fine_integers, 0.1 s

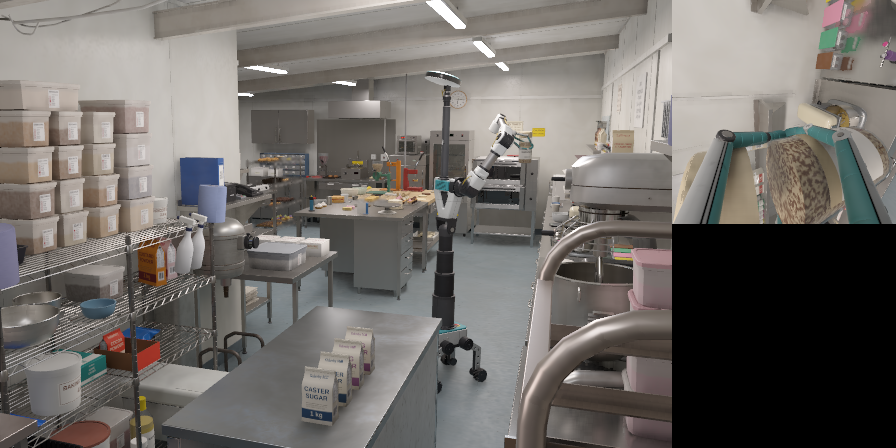R 582 -223 1018, 69 -57 -45, 2 63 -77, 28, tips 0 -1 193, 6 4 194, -46 26 194. Base. Camera -2816 -3440 1199, 48 86 -16, 87 -49 0
58152,-22272,101819,-3883,21855,-10445,2810,0,-125,19314,618,374,19406,-4620,2573,19446,0,0,0

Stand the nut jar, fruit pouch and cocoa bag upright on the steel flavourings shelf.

57997,-22218,102033,-3829,21958,-10248,1351,-200,1580,18514,-1882,882,18506,-132,-1232,18247,4072,261,-60
